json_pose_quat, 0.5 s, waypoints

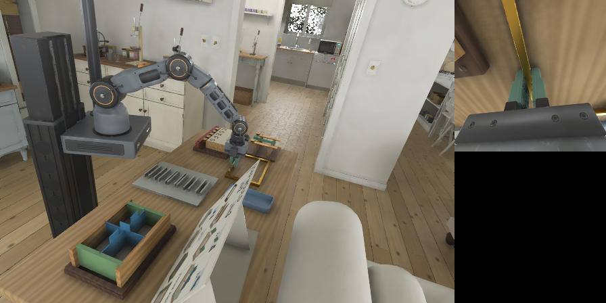R 605 -16 15, 0 0 -100, 93 -36 0, 10. Base. Camera 482 -1069 615, 7 89 -46, 99 -2 11
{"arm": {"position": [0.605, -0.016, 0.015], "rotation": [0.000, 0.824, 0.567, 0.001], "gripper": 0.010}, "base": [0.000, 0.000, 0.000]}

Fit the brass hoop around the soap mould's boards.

{"arm": {"position": [0.604, -0.016, 0.038], "rotation": [0.000, 0.824, 0.567, 0.002], "gripper": 0.000}}
